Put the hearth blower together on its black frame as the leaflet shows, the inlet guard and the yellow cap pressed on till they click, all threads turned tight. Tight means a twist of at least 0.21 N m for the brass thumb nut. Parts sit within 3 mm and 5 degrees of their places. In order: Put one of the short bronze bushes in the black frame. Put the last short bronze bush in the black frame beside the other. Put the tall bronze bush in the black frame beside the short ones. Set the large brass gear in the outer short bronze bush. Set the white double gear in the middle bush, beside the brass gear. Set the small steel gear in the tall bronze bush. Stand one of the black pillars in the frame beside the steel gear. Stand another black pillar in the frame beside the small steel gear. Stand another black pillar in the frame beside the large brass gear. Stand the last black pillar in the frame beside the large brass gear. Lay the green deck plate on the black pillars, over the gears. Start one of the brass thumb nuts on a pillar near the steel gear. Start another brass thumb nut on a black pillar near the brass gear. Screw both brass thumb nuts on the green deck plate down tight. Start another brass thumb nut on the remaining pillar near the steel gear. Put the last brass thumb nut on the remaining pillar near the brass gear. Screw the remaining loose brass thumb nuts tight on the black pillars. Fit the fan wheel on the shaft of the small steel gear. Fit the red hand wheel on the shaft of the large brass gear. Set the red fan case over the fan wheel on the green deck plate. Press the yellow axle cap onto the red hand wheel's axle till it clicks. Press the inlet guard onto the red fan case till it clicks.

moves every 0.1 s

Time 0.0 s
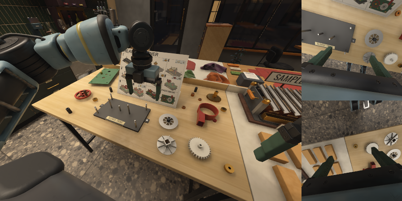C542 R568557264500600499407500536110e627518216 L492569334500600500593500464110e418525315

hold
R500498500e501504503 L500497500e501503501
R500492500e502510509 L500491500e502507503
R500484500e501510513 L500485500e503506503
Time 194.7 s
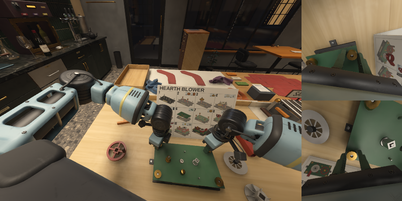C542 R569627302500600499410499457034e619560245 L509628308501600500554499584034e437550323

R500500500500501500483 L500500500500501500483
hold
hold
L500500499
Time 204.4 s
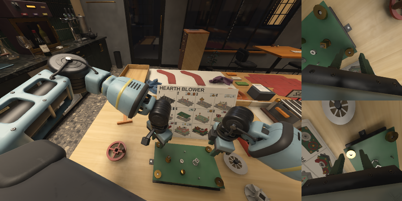C542 R571622300499600499471499404044e617577239 L505621309500600500437500577044e435536323

R522495477500483500500 L457472514500486500500
R522504475500482500500 L453476514500485501500
R522506475500482499500 L453477514500485501500
R523505476500482499500 L453477514500485500500
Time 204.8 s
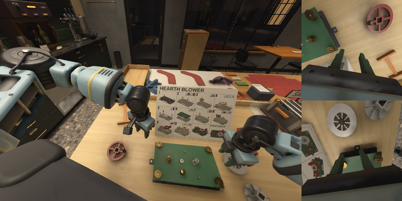C542 R580622290500600500497500400044e625574227 L486610315500600500421500562044e413531319

R523505475499482500500e507497483 L453477514500485500500e450493479
R522505475499482500500e515493469 L456478513499486501500e456494478
R523505475501482500500 L465483511499489501500e468499482
R524504476501482500500 L477488508500492501500e478498487
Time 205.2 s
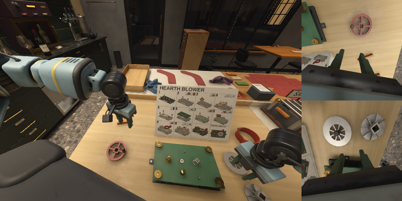C542 R590623279500600500524500403044e632570214 L468600320501600500411501545044e394529310

R523507476499482500500 L489495504e490499494
R523506476500482500500
R522506475500482500500
R521505476500483500500 L500500500500500500500
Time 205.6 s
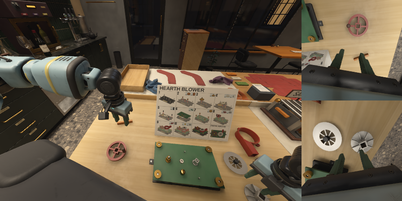C542 R600626268500600500549500413044e635566200 L466599321500600500409500542044e391529308

R517507481500486500500
R513508487500490500500
R507506493 L500500500
hold
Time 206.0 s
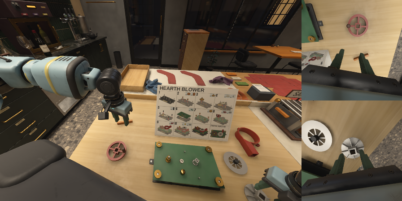C542 R605629262500600500562500422044e636563192 L465599321500600500409500542044e391529308

R500500500500500500500
hold
R500501500
R499509499
R499517497499499500500
R499519498
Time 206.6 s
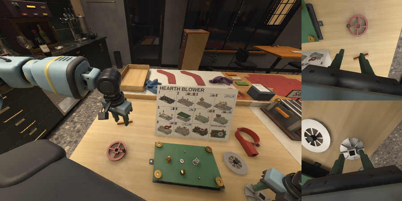C542 R605632262500600500562500422044e635564192 L465599321500600500409500542044e391529308

R500516500
R500510500
hold
hold
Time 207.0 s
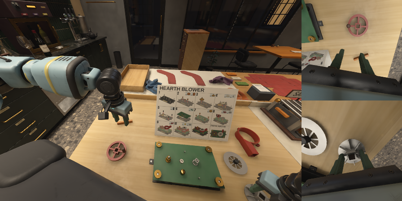C542 R605637261500600499563500422044e635566192 L465599321500600500409500542044e391529308

R500500500501500500460
R500500500501500500460
R500500500500500500460
hold
